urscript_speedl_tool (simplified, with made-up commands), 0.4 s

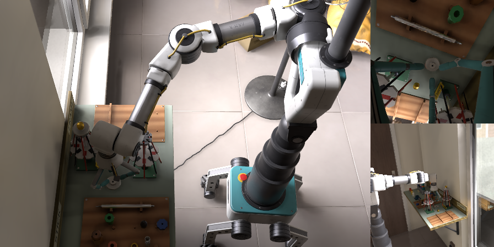R -159 1444 675, 0 100 0, -99 0 14, 37, tips 0 -28 170, 21 12 168, -19 11 168. Base. Camera 1493, 5 84 53, 100 -6 0

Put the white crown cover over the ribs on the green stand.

speedl(in_tool([-0.017, -0.005, 0.083, 0.00, 0.00, 0.00]), a=5)
rq_move(212)
set_thumb([0.000, 0.008, 0.000])
set_index([-0.001, 0.000, 0.000])
set_middle([0.000, 0.001, -0.001])
set_base([0.000, 0.000, 0.000])
